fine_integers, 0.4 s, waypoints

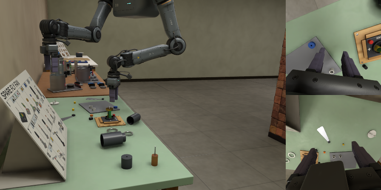R 541 22 259, 0 0 -100, 0 -100 0, 94. L 235 136 85, 0 0 -100, 76 65 0, 44. Base. Camera 959 1319 438, -60 -76 -23, -79 61 3
54090,2228,25939,31415,1,-2,9400,23545,13584,8464,13150,28505,-11,4425,0,0,0

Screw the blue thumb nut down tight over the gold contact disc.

54092,2215,25938,31416,1,1,9400,18968,8029,6231,5759,30849,14,4425,9,-4,2
